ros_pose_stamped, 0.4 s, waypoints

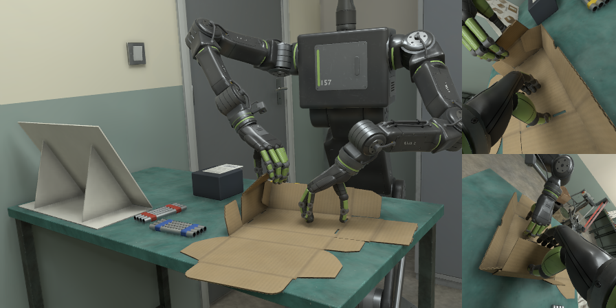R 495 -83 111, 2 3 -100, 28 96 4, 55, tips 16 14 125, 21 84 125, 4 84 125, -12 85 122, -27 87 109. L 494 61 18, 0 3 -100, -6 100 3, 62, tips 15 -9 125, 21 -88 126, 4 -84 125, -12 -85 121, -27 -84 111. Base. Camera 1549 375 399, -86 -46 -19, -46 88 -6
right_pose: {position: {x: 0.4953, y: -0.0825, z: 0.1112}, orientation: {x: 0.143, y: 0.990, z: 0.018, w: 0.010}}
right_gripper: {position: 0.0551}
right_thumb: {thumb_x: 0.0163, thumb_y: 0.0142, thumb_z: 0.1250}
right_index: {index_x: 0.0210, index_y: 0.0845, index_z: 0.1251}
right_middle: {middle_x: 0.0041, middle_y: 0.0842, middle_z: 0.1255}
right_ring: {ring_x: -0.0124, ring_y: 0.0849, ring_z: 0.1218}
right_little: {little_x: -0.0273, little_y: 0.0872, little_z: 0.1092}
left_pose: {position: {x: 0.4936, y: 0.0613, z: 0.0183}, orientation: {x: -0.030, y: 0.999, z: 0.013, w: 0.003}}
left_gripper: {position: 0.0619}
left_thumb: {thumb_x: 0.0151, thumb_y: -0.0090, thumb_z: 0.1246}
left_index: {index_x: 0.0208, index_y: -0.0876, index_z: 0.1256}
left_middle: {middle_x: 0.0038, middle_y: -0.0843, middle_z: 0.1253}
left_ring: {ring_x: -0.0124, ring_y: -0.0849, ring_z: 0.1214}
left_little: {little_x: -0.0265, little_y: -0.0835, little_z: 0.1107}
base: {forward: 0.0000, left: 0.0000, turn_left: 0.000}

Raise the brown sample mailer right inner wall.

right_pose: {position: {x: 0.4947, y: -0.1545, z: 0.1413}, orientation: {x: 0.144, y: 0.988, z: 0.056, w: 0.003}}
right_gripper: {position: 0.0590}
right_thumb: {thumb_x: 0.0149, thumb_y: 0.0099, thumb_z: 0.1244}
right_index: {index_x: 0.0210, index_y: 0.0846, index_z: 0.1249}
right_middle: {middle_x: 0.0040, middle_y: 0.0843, middle_z: 0.1254}
right_ring: {ring_x: -0.0125, ring_y: 0.0847, ring_z: 0.1218}
right_little: {little_x: -0.0277, little_y: 0.0867, little_z: 0.1092}
left_pose: {position: {x: 0.4907, y: 0.0668, z: -0.0004}, orientation: {x: -0.025, y: 0.999, z: 0.039, w: -0.005}}
left_gripper: {position: 0.0614}
left_thumb: {thumb_x: 0.0153, thumb_y: -0.0091, thumb_z: 0.1246}
left_index: {index_x: 0.0208, index_y: -0.0781, index_z: 0.1255}
left_middle: {middle_x: 0.0029, middle_y: -0.0919, middle_z: 0.1282}
left_ring: {ring_x: -0.0124, ring_y: -0.0853, ring_z: 0.1213}
left_little: {little_x: -0.0271, little_y: -0.0875, little_z: 0.1095}
base: {forward: -0.0005, left: -0.0004, turn_left: 0.000}
